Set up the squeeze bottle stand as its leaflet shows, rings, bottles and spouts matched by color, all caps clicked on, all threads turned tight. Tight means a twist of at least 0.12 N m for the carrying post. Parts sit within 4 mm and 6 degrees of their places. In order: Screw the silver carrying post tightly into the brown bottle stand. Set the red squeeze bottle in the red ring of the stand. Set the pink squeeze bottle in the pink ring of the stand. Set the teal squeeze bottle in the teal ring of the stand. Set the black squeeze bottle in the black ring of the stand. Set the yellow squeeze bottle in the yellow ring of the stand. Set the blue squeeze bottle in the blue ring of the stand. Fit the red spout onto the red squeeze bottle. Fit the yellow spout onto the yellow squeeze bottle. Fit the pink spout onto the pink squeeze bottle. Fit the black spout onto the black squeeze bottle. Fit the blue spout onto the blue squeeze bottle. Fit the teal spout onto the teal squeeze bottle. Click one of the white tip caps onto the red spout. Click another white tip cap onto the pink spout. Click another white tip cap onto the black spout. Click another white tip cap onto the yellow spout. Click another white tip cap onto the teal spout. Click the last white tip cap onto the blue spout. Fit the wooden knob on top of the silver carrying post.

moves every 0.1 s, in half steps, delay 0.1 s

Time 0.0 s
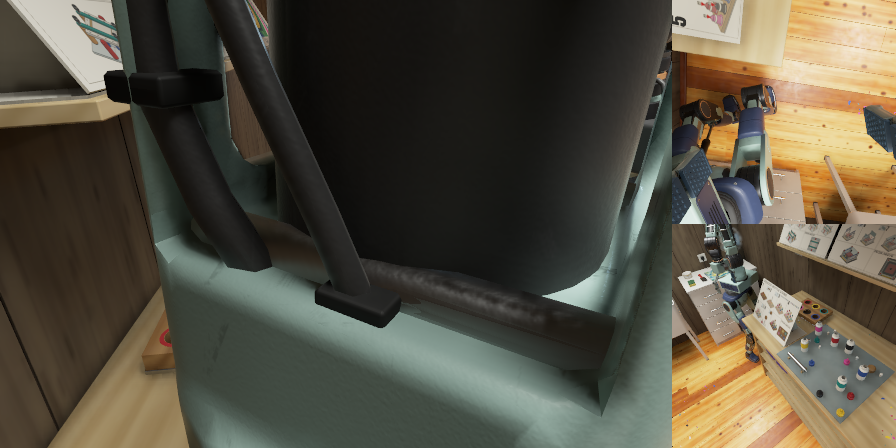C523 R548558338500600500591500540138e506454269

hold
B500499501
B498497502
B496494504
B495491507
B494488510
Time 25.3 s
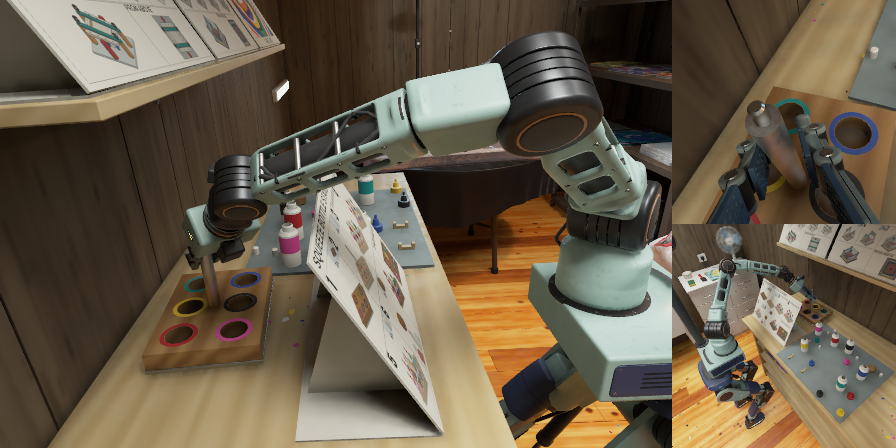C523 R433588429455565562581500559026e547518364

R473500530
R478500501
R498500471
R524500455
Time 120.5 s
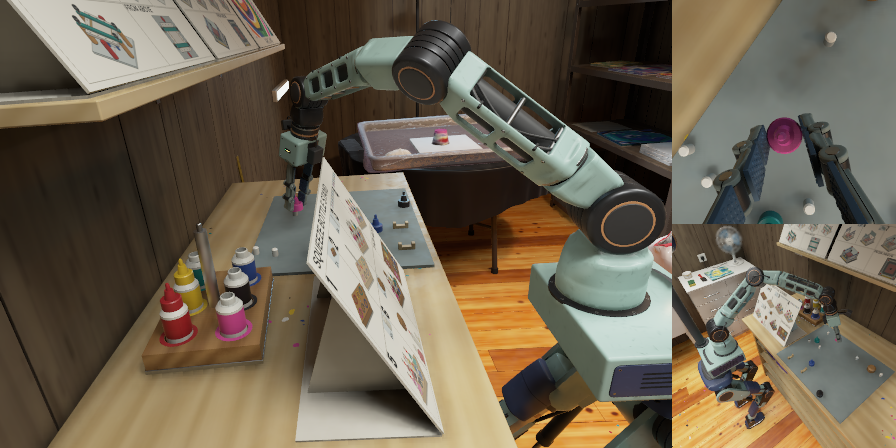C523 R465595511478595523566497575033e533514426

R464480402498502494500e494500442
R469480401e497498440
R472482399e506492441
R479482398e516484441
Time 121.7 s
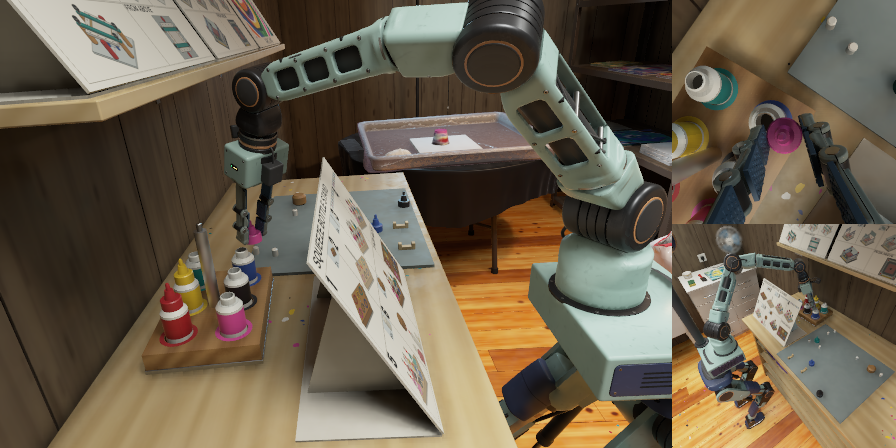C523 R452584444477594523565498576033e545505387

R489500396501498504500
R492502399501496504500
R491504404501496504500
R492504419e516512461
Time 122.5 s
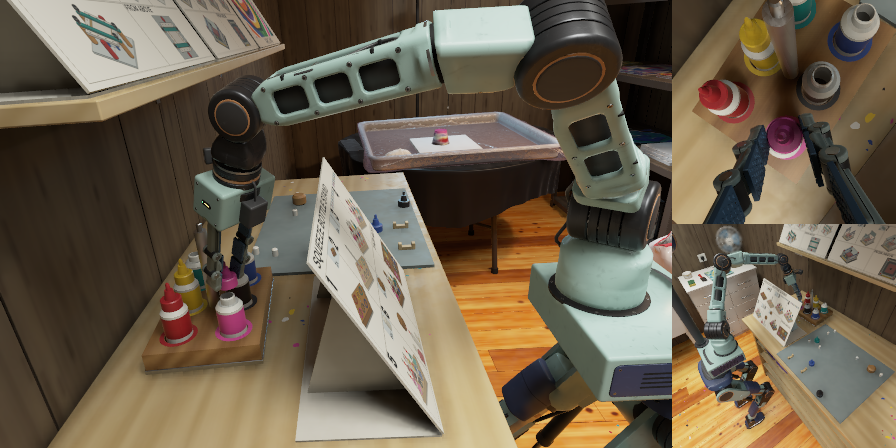C523 R448585406471593523563500578033e553508370

hold
hold
R500508500498500501490
R501516502
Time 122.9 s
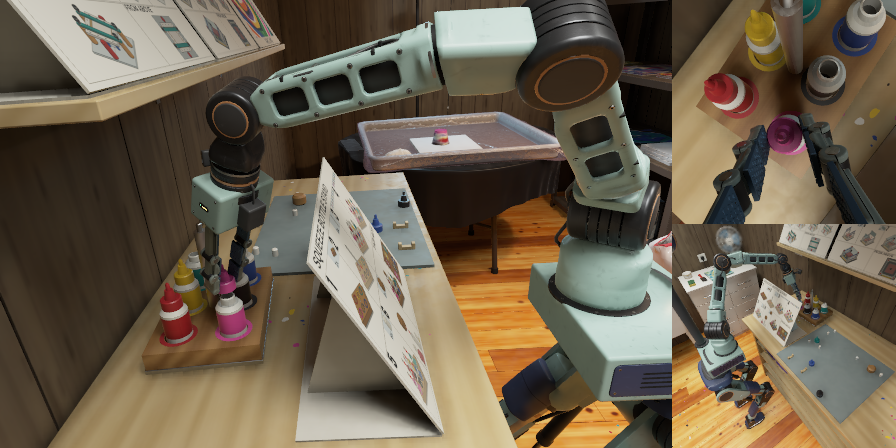C523 R448585404471593523562500578033e553508369

R501520502501498502500
R500520500
R500520500500500500500
R500518500
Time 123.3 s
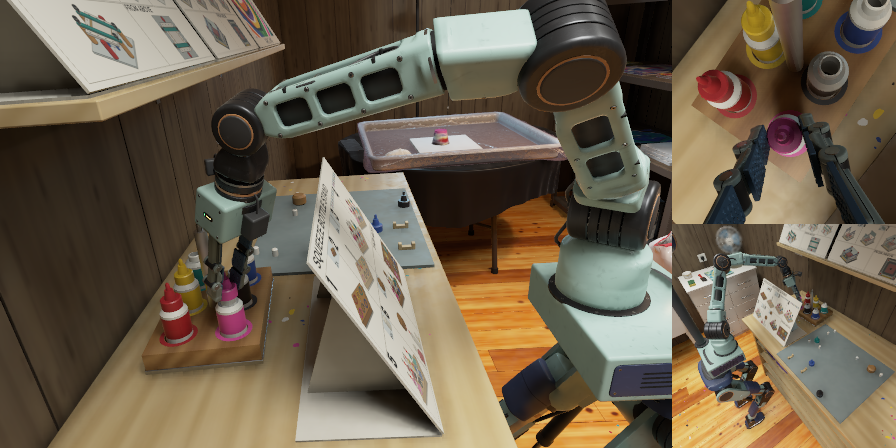C523 R448589405470593523562501579032e553508369

R500518500
R500520500
R500528500
R502534499
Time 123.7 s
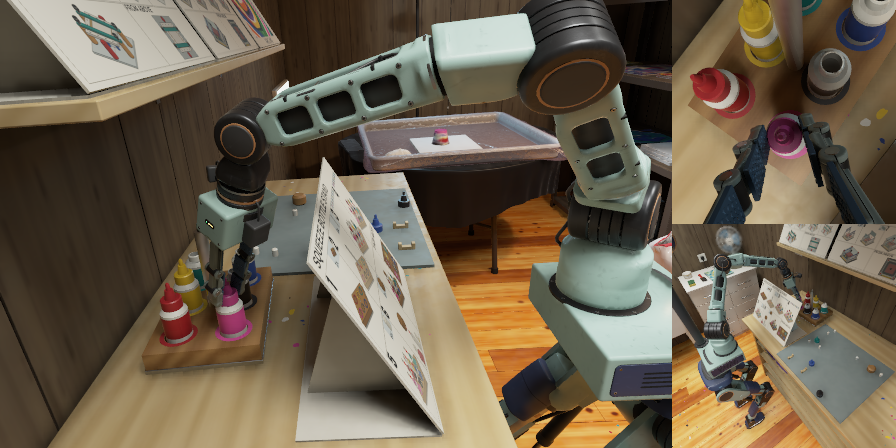C523 R448591405469592523562501579032e553509368

hold
hold
hold
R502516499
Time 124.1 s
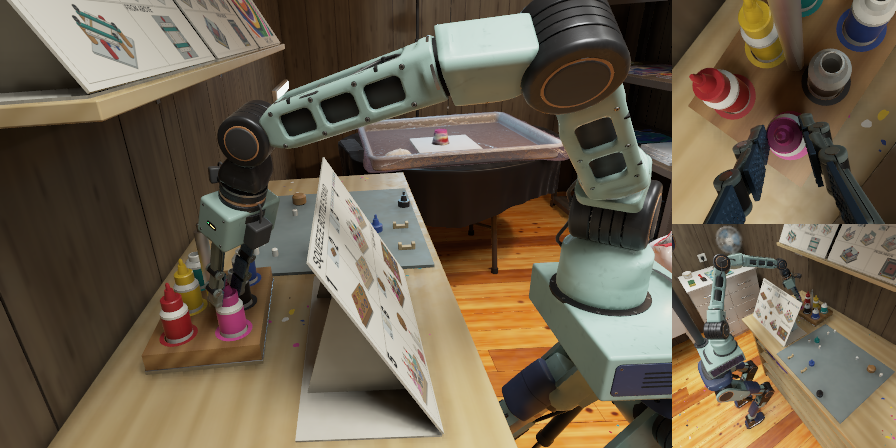C523 R448591405468592523562502579032e553509368

R502502499499500496510
R502498499
R498494501
hold
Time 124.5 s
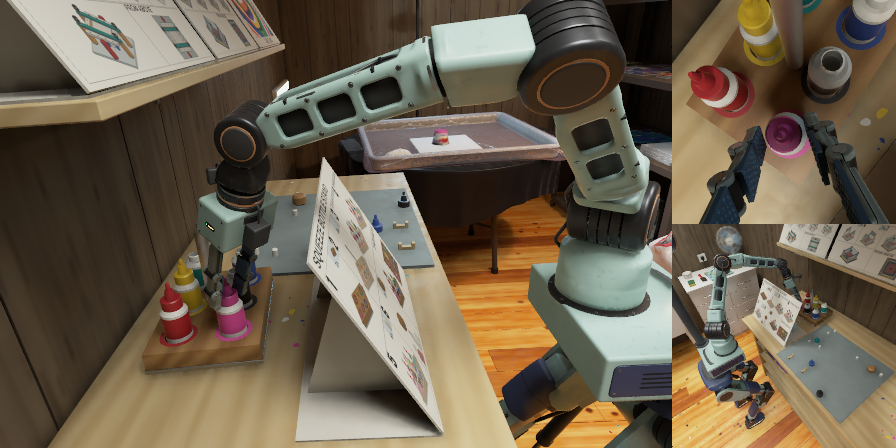C523 R448591404470592523562500579043e553509368

R499498498
R500488497
R503472498
R506452505e512486506
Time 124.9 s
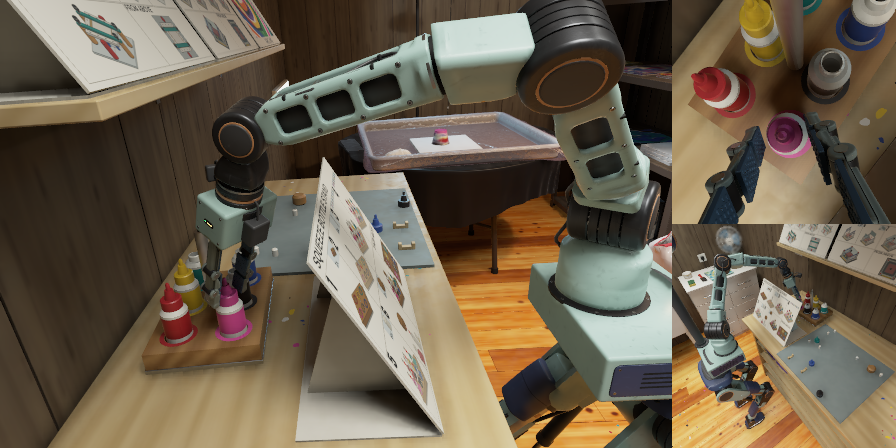C523 R448590404470593523562500579042e553508369

R510438517497498500506e515478516
R519444548496496498500
R527460580496496495500
R532474596495498494500
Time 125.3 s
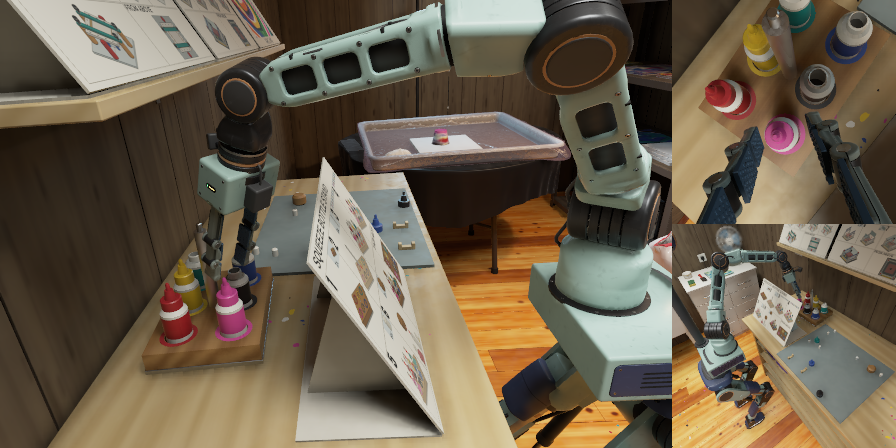C523 R451578409470593521561501580049e556503373

R534486602495498494500
R534492602496498495500
R535496604496498495500e495486546
R534498602496498495500e491492544
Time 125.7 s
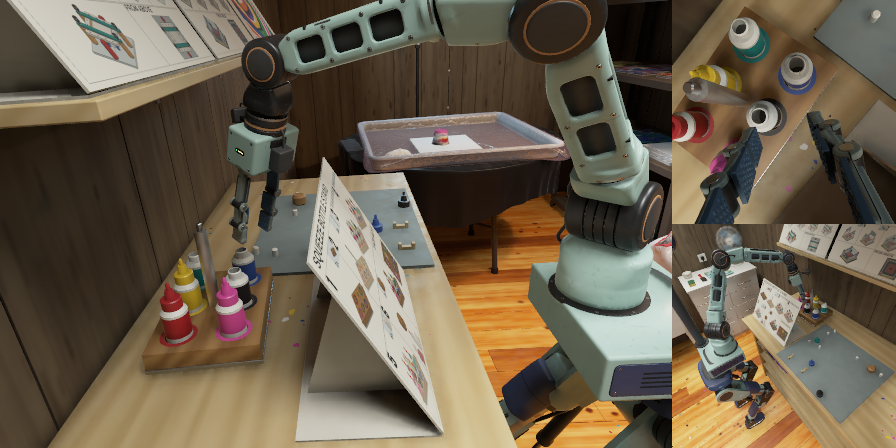C523 R458574431474595517559502581048e557497385

R535502601496500495500e490492547
R540502600498500497500e493492548
R543502598498500497500e495494544
R551504595e499492543
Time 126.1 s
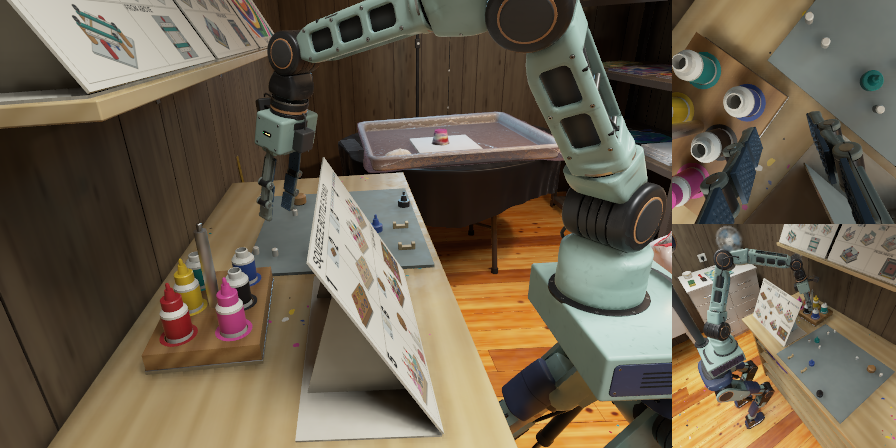C523 R466574454476596514558502581048e555495396

R554508592499500498500e505490541
R560510590498500501500e509490538
R563514588
R568518584501502502500
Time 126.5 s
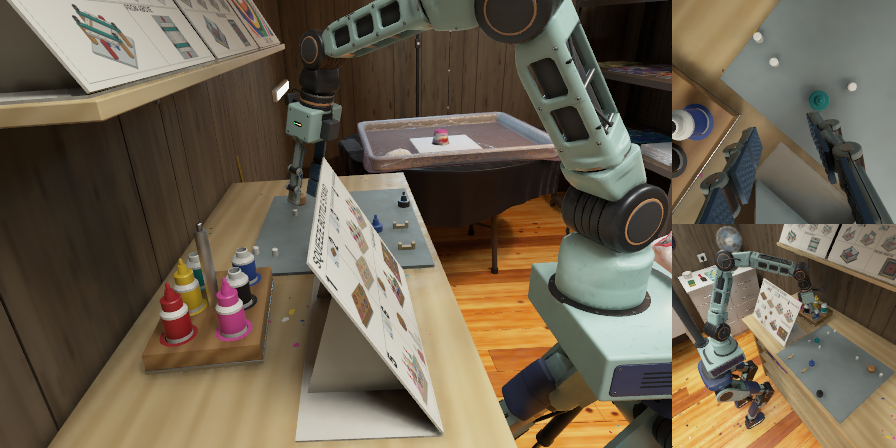C523 R478576474477596512558504581048e556493405

R567520583504502502500
R568522581504502502500
R567522580504502502500
R570524580504502502500
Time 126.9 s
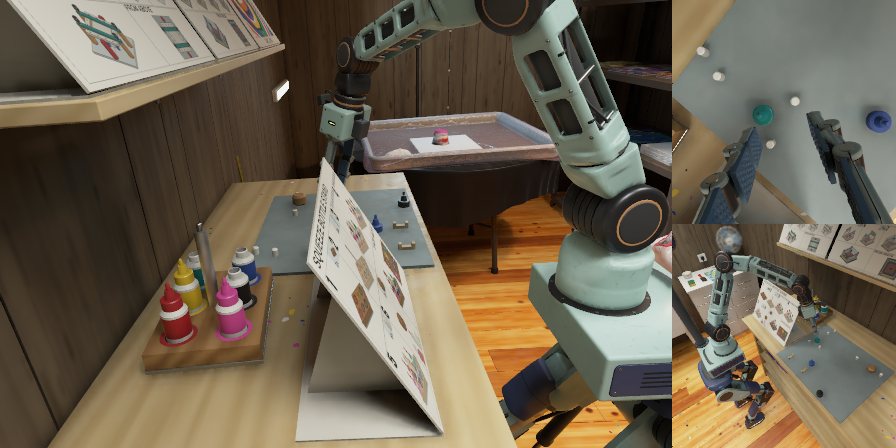C523 R492580493475596514559504581048e559491414

R569526579504502502500e496504535
R567526580504502502500
R569526579504502502500
R570526580504502502500
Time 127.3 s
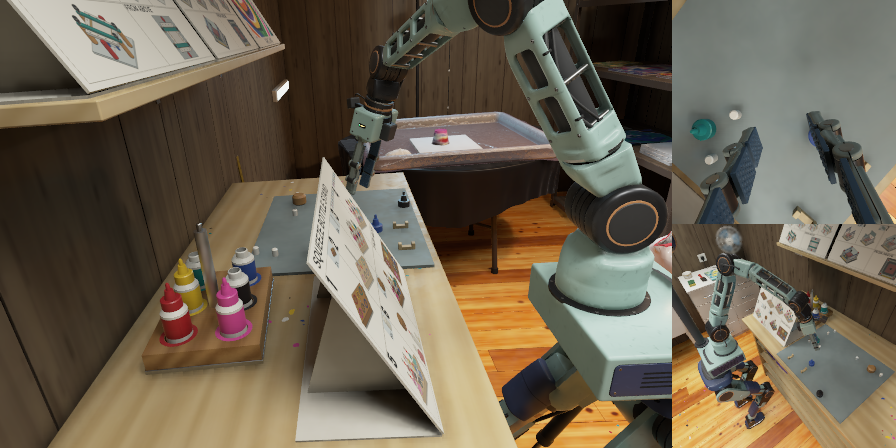C523 R507586511473595516560503580048e559492422

R569526579504502502500
R569526579506502501500
R569526579506502501500
R567526577504502502500e497522560
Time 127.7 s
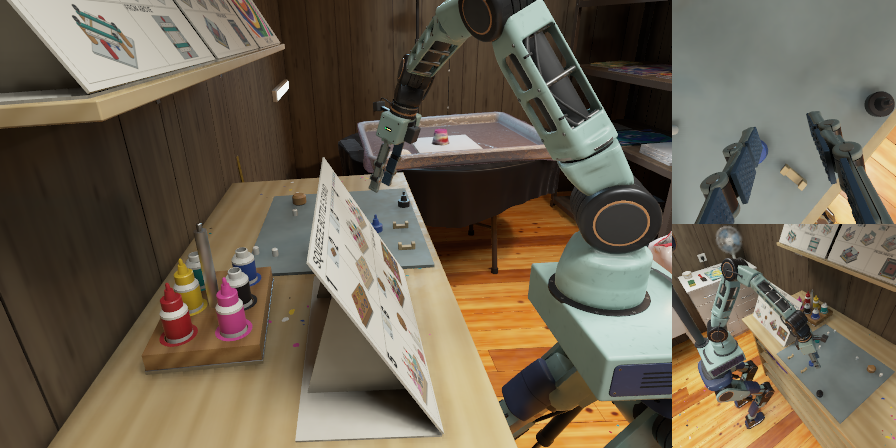C523 R523591528472594519560502580048e559494434

R563524575505502504500e499524558
R554520562
R544516549504502502500
R531512534
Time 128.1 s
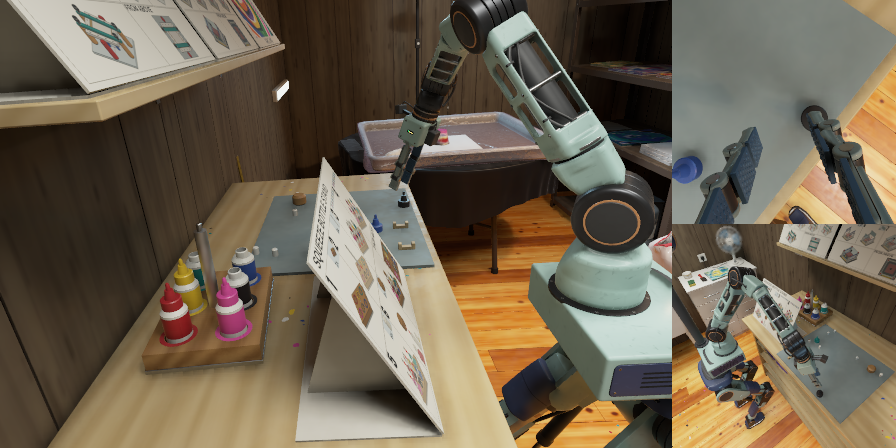C523 R536597544470593522561501579048e559499447

R518506521
R506502508
R501500502
hold
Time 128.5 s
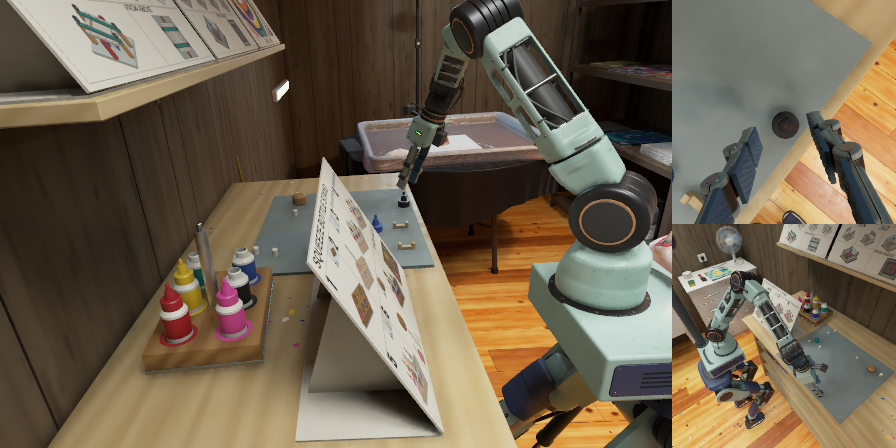C523 R541598550470593523562500579048e560501452

hold
R498510501
R497520502
R495536504
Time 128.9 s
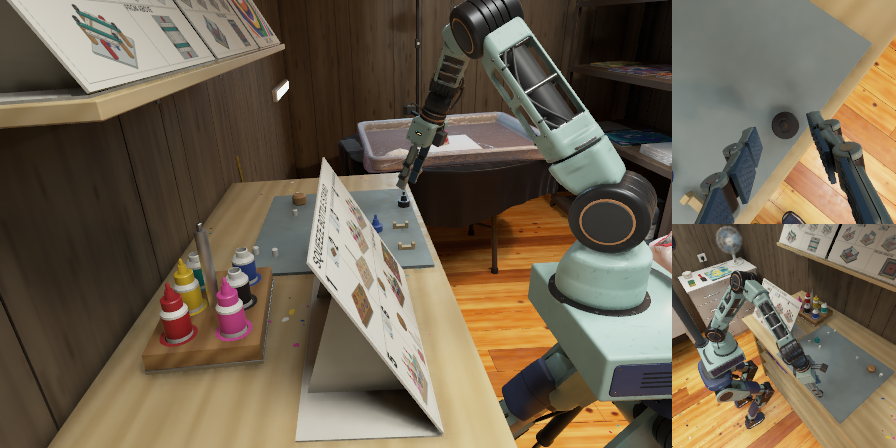C523 R541599550470593523562500579048e559501452

R494548505
R492550503
R492542503
R495528504
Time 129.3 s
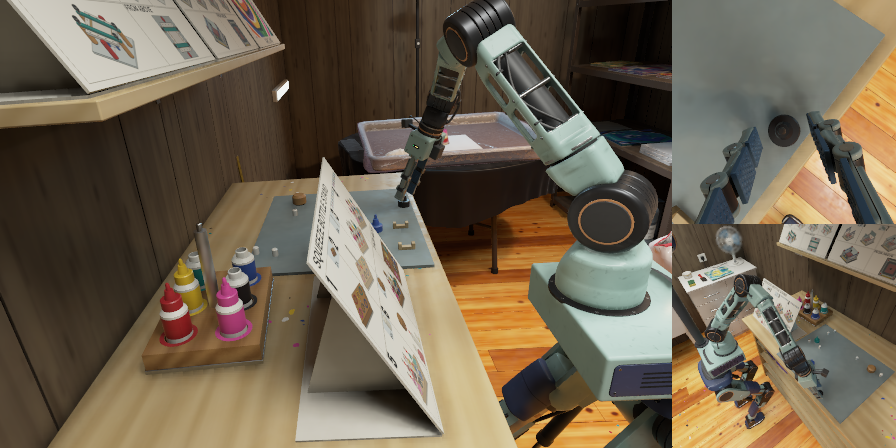C523 R540608551470593523562500579048e558505456

R498518504
hold
hold
hold
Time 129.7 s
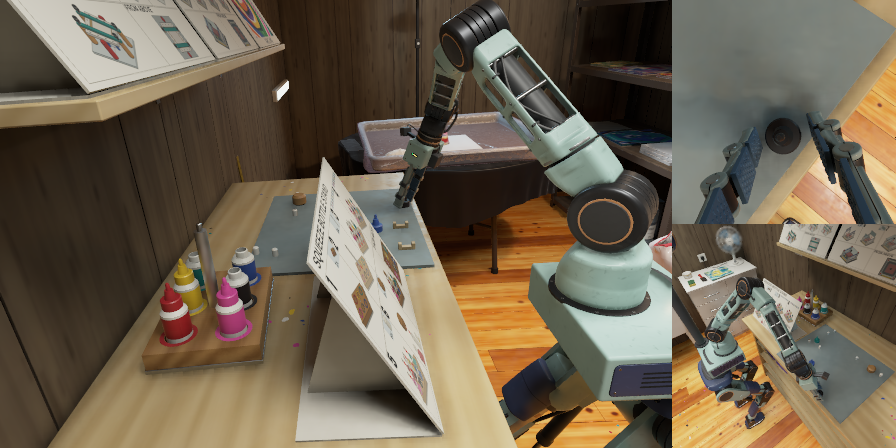C523 R539613551470593523562500579048e557507458

R500500500500500500481
hold
hold
hold
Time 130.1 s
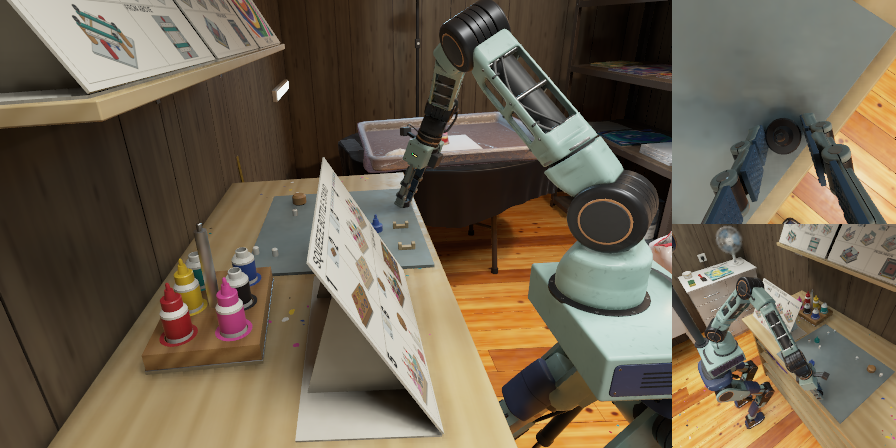C523 R539613551470593523562500579032e557507458

hold
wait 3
R498488497
R493472490
R480454473
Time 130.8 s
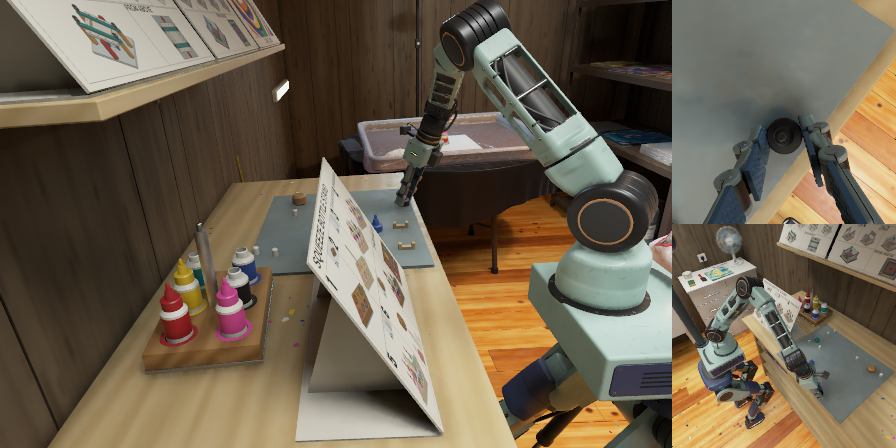C523 R538611551470593523562500579032e557506457

R467446455499498498500e495472446
R451446437498498497500
R441454427496498498500
R435458423496498498500
